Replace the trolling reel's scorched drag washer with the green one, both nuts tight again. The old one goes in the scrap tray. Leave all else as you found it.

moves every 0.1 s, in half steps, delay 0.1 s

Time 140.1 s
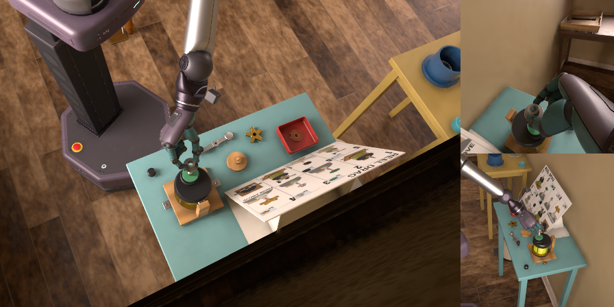C568 R501718328538577448419500441010t516530624i516563625m507545563r490542556l478542551e509635449

R499502498
hold
hold
R497510499501500502500
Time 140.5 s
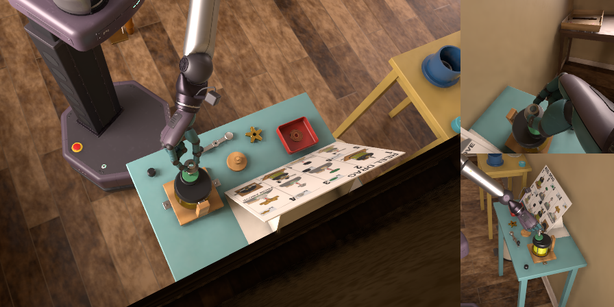C568 R501718328538576448419500441010t516530624i516563625m507545563r490542556l478542551e509636449

R498522501501500504500
R498530501502500506500
R497530499
R497524499
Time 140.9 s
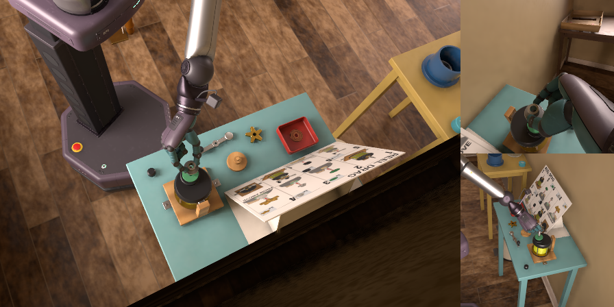C568 R501722328537578449419499441010t516530624i516563625m507545563r490542556l478542551e510639448

R497522499
R496524500
R496530500
R498534501
